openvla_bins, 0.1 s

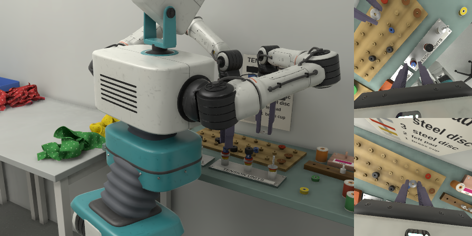R 300 40 1431, 0 94 33, 92 13 -36, 28. L 156 75 1317, 0 95 32, 23 32 -92, 35. Base. Camera 585, 0 -95 -33

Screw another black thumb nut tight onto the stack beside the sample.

129 130 111 128 128 128 40 128 122 132 128 131 129 69 128 128 128
